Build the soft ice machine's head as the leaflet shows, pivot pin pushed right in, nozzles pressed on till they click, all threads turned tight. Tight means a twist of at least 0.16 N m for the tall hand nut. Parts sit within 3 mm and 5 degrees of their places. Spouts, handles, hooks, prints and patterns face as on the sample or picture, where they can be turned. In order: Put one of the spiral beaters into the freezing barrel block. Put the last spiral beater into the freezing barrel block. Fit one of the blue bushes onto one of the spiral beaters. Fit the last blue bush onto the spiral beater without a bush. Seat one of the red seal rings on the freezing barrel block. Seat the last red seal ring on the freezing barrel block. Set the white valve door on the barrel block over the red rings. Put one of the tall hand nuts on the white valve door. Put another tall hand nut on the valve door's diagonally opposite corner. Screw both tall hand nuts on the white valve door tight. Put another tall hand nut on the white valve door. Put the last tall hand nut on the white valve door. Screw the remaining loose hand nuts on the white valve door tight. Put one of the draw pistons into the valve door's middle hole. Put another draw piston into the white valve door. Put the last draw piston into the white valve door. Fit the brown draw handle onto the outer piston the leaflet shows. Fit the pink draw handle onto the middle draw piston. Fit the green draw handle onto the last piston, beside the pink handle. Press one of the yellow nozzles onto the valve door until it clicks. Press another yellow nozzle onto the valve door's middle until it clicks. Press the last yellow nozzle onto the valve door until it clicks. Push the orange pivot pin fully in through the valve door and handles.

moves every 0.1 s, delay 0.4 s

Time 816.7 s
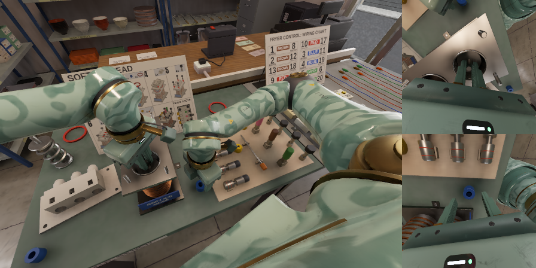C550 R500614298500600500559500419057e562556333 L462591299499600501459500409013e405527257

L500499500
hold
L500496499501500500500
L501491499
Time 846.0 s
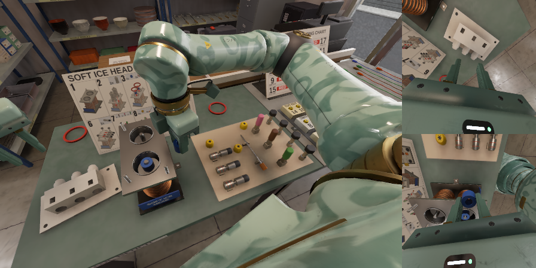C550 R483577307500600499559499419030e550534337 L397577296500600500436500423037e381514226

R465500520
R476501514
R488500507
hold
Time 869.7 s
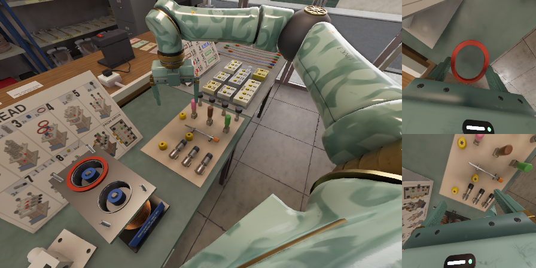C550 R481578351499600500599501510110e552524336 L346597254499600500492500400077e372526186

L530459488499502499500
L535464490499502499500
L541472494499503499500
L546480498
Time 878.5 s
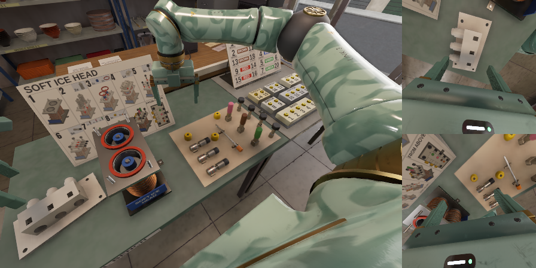C550 R481578351499600500599501510110e551525337 L392588280500600500570500428088e374522211

L500509499
hold
hold
hold
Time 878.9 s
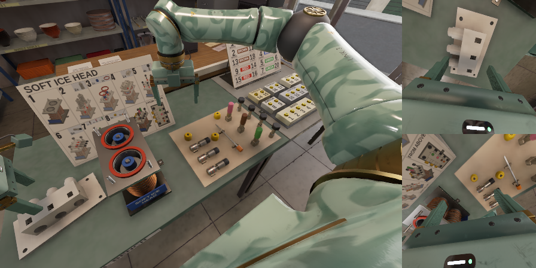C550 R481578351499600500599501510110e552525336 L391601280500600500569500428088e374528212

L500508499
L499517497499499500500
L499520497
L500520499
L500519500
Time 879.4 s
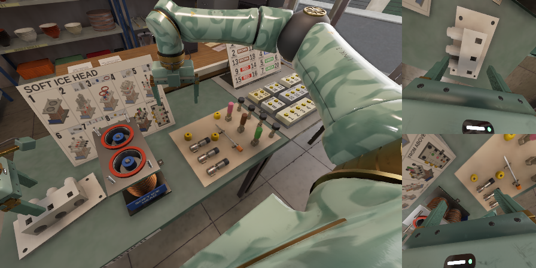C550 R481578351499600500599501510110e552525336 L391603280500600501569500428088e373530212

L500519499
L500515499
L500510500
hold
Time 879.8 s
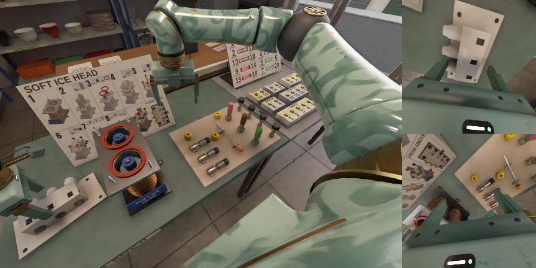C550 R481578351499600500599501510110e552525336 L391612279500600499570499429088e374535213

hold
L500499500501500500460
L500499500501500500460
L501500499500500500460
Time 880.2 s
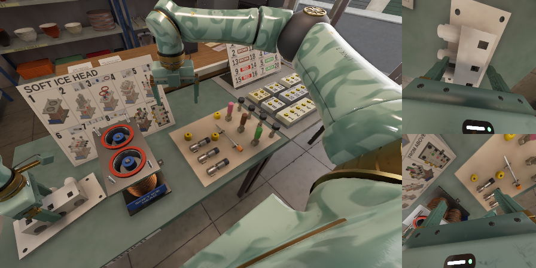C550 R481578351499600500599501510110e552525336 L391618279500600499570499429088e374538214

L500499500500500500460
L500499500500500500490
L500499500500500500490
L500499499500500500490
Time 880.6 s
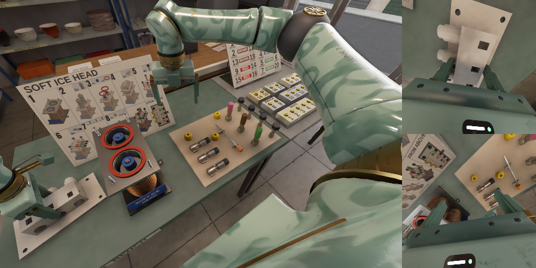C550 R481578351499600500599501510110e552525336 L391618279500600500570500429057e374538213

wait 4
L501488500
L501476500500499500500
L503467502500493501500
L506463502500486501500
L508463503500484500500
L508465503501484500500
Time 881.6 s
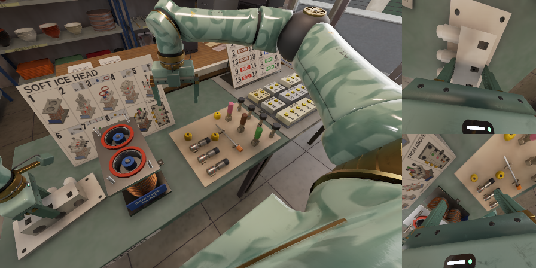C550 R481578351499600500599501510110e552525336 L391615279500600500570500429057e374535212

L507465503501483500500
L507465503500483500500
L508465503500484500500
L508465503500484500500
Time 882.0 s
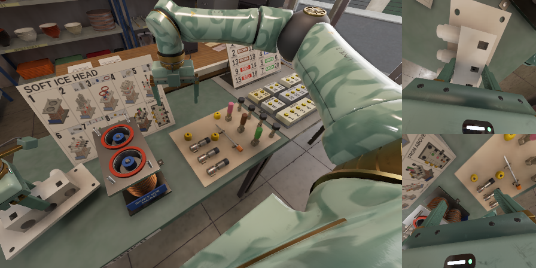C550 R481578351499600500599501510110e552525336 L394600280500600499583500445057e374529212

L508464503500484500500
L508462504501484500500
L510463505501484500500
L512465506500483500500
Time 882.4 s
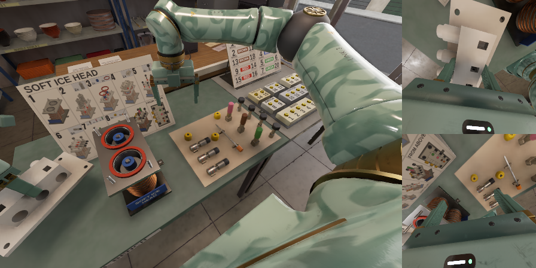C550 R481578351499600500599501510110e552525336 L396585282500600500595500468057e375523213

L513471506500483500500
L514478507500484500500
L516485508500484501500
L519491510500484501500
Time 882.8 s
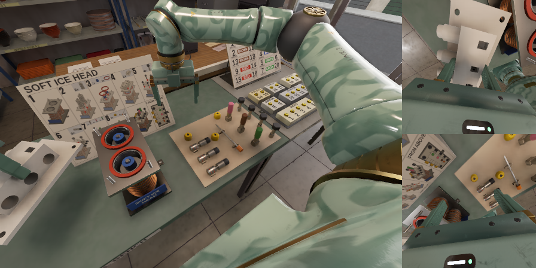C550 R481578351499600500599501510110e552525336 L400570284500600500600500494057e377516216

L524496513500484500500
L527501515500484500500
L528504515501483500500
L526505514501484500500
